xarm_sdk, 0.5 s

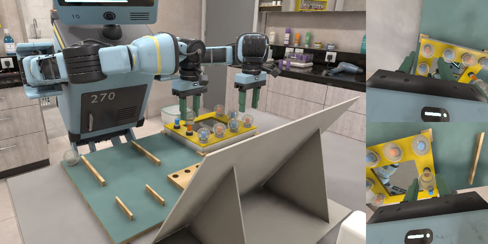R 424 132 114, 0 0 -100, 9 -100 0, 42. L 482 347 118, 0 1 -100, 5 -100 -1, 57. Base. Camera 1111 -360 420, -77 52 -37, 56 83 0
right.set_servo_cartesian([423.9, 132.3, 113.7, 179.7, 0.1, 5.1])
right.set_gripper_position(322)
left.set_servo_cartesian([481.8, 346.9, 117.8, -179.5, -0.1, 3.1])
left.set_gripper_position(440)
base.move(0.0, 0.0, 0.0)

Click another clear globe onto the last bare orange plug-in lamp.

right.set_servo_cartesian([423.3, 133.4, 101.2, 179.5, 0.5, 5.1])
right.set_gripper_position(237)
left.set_servo_cartesian([481.7, 347.1, 117.6, -179.5, -0.1, 3.1])
